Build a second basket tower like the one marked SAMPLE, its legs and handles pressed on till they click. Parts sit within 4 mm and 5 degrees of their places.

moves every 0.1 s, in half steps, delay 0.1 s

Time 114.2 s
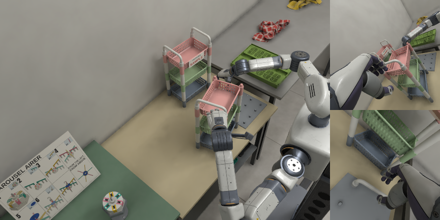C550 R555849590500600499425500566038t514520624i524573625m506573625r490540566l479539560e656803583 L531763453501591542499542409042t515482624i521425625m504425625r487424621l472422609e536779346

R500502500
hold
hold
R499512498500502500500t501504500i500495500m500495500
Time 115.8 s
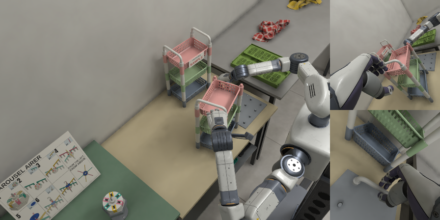C550 R555857591500600500427500568013t515526624i524554626m506555626r490540566l479539560e656805582 L531763453501591542499542409042t515482624i521425625m504425625r487424621l472422609e536779346

Rt500506500i499497499m500498499l500500499
Rt501513498i498495498m500496498r500500497l500500498
Rt501517496i498493497m500494497l501500497
R500496500m500494497r500500497
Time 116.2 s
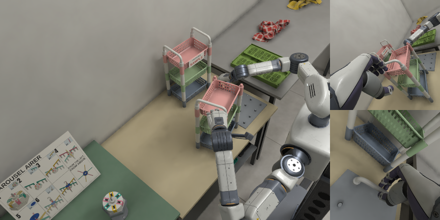C550 R555857591500600500427500568008t515529625i524552626m506552625r490540564l479539558e656805582 L531763453501591542499542409042t515482624i521425625m504425625r487424621l472422609e536779346

R500490500t501516495i498491496m499492496r500500497l501500497
R500470500t501515496
R501450497500498500500i497491497r500500497l500500497
R499424489500486500500
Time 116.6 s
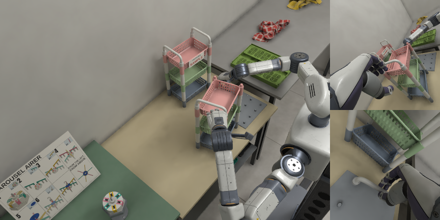C550 R555853591500600500427500568007t515529625i524551625m506552625r491540561l480539555e656804582 L531763453501591542499542409042t515482624i521425625m504425625r487424621l472422609e536779346

R499408480500474500500r499500497l500501498
R499404476500466500500
R500412473500462500500
R498418474500460500500t502516496m500493497r500501499l500501499
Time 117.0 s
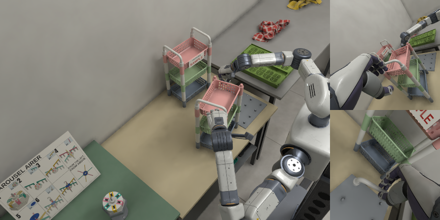C550 R555835587500600500415500553007t514529625i523551626m506552625r490540558l479540553e658798583 L531763453501591542499542409042t515482624i521425625m504425625r487424621l472422609e536779346

R496420475500462500500e497466504
R497422477500462500500
R500426478500462500500t502516495r500501499l500501499
R500428478500460500500
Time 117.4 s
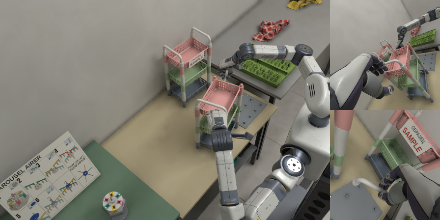C550 R554819581500600500404500528007t515529625i523551626m506552625r490541557l479541552e658792584 L531763453501591542499542409042t515482624i521425625m504425625r487424621l472422609e536779346

R498430479500462500500
R498432479499462498500i499492497r500501499
R498432479499462498500
R498430479500462500500
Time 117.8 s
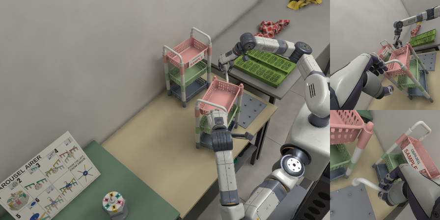C550 R554805577500600500400500501007t515529625i524551626m507552626r490542556l478541551e655788584 L531763453501591542499542409042t515482624i521425625m504425625r487424621l472422609e536779346

R498434479500462500500
R498432479500460500500
R498432479500460500500
R498432479499462498500e462466492
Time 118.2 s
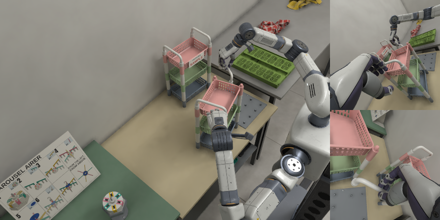C550 R554791573500600500403500474007t515529625i525551626m507552626r490542556l478541551e648783584 L531763453501591542499542409042t515482624i521425625m504425625r487424621l472422609e536779346

R498430479499462498500
R498430479500462500500
R497432477500462500500
R497434468500462500500
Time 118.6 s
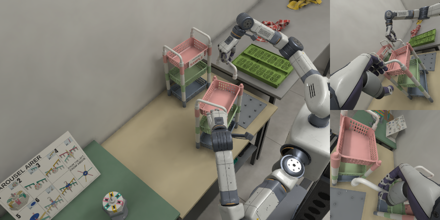C550 R553777568500600500414500449007t515529625i525551626m507552626r490542556l478541551e640777582 L531763453501591542499542409042t515482624i521425625m504425625r487424621l472422609e536779346

R496436457500462500500
R498446443500462500500
R496460430499462498500
R495472418499462498500e458478479
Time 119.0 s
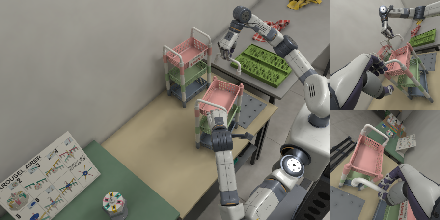C550 R553765559500600500430500428007t515529625i525551626m507552626r490542556l478541551e630770578 L531763453501591542499542409042t515482624i521425625m504425625r487424621l472422609e536779346

R494480411500464500500
R495490418500470500500
R496496430500476500500
R498500461
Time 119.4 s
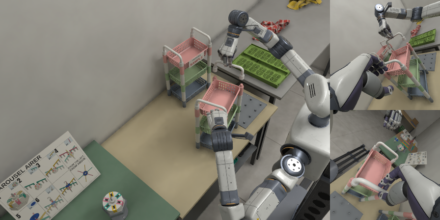C550 R552761542500600500449500414007t515529625i525551626m507552626r490542556l478541551e622767574 L531763453501591542498542409042t515482624i521425625m504425625r487424621l472422609e536779346

Rt503516495i497493497m499492495r499501500
hold
hold
hold
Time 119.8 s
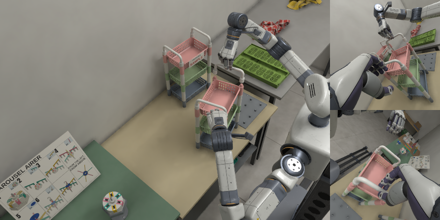C550 R552761539500600500452500412007t516529624i524552626m506551625r490543556l478541551e620767572 L531763453501591542499542409042t515482624i521425625m504425625r487424621l472422609e536779346

R500512500502502499500
R500522500504504498500
R500526500
R498522501
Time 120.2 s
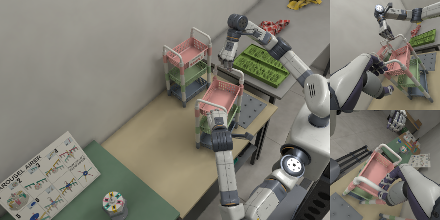C550 R552764539501600502451502413007t516529624i524552626m506551625r490543556l478541551e620768573 L531763453501591542499542409042t515482624i521425625m504425625r487424621l472422609e536779346

R498520501500502500500
R500518500
R502516499
R500518500m499494497
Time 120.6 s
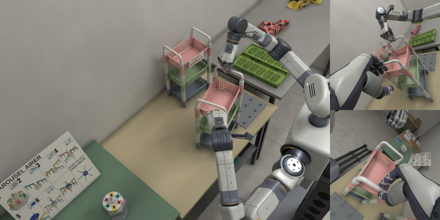C550 R552767538500600502450502413007t515529624i524551626m506551624r490543556l478541551e621770574 L531763453501591542499542409042t515482624i521425625m504425625r487424621l472422609e536779346

R498518501499500498500
hold
hold
R498498501
R498480501
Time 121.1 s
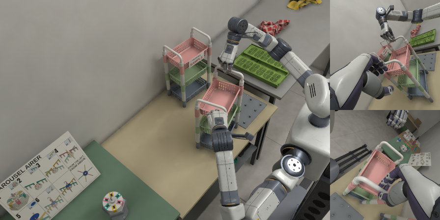C550 R552768538500600502450502414007t515528624i524551626m506551624r490543556l478541551e621771574 L531763453501591542498542409042t515482624i521425625m504425625r487424621l472422609e536779346

R498468501
R500462500e496470491
R502472499
hold
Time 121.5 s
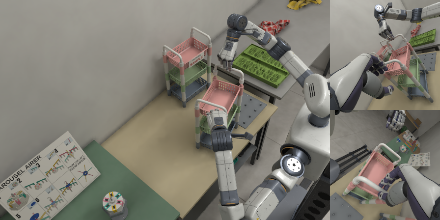C550 R551763539501600501450502414007t515529624i524552626m506551625r490543556l478541551e620767573 L531763453501591542499542409042t515482624i521425625m504425625r487424621l472422609e536779346

hold
Rt501517495
hold
R502506499500496500500
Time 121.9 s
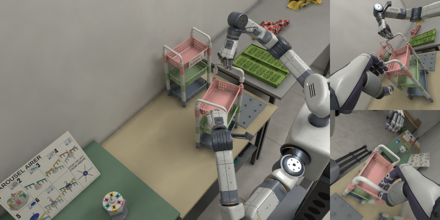C550 R552761539501600501450502413007t515529624i524552626m506551625r490543556l478541551e620766572 L531763453501591542499542409042t515482624i521425625m504425625r487424621l472422609e536779346

R502520499501492502500
R500528500501490502500
R498528501
R500522500
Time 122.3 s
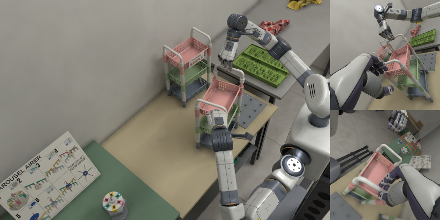C550 R552764539500600502454502411007t515529624i524551626m506551625r490543556l478541551e620768573 L531763453501591542499542409042t515482624i521425625m504425625r487424621l472422609e536779346

R500518500
R500516500
R500516500
R500512500
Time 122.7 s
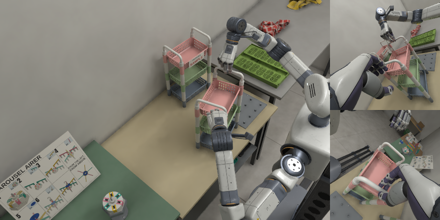C550 R552768539500600502454502411007t515529624i524552626m506551625r490543556l478541551e621771574 L531763453501591542499542409042t515482624i521425625m504425625r487424621l472422609e536779346

hold
hold
hold
R500508500t503528490i497487494m499489494r500500501l500500501
R500514500t505542480i494480490m498482489
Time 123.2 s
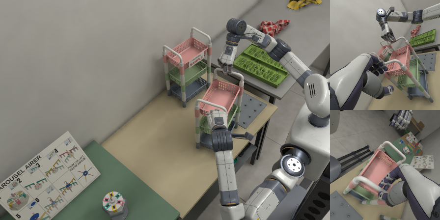C550 R552770539500600502454502411007t515529624i524552626m506551625r490543556l478541551e621772574 L531763453501591542499542409042t515482624i521425625m504425625r487424621l472422609e536779346

R500518500t506547474i493477488m499479487
R500522500t506548473m499479486r500500499l501500499
R498526501i492476487m498478486
R497530504t507547473i493475486
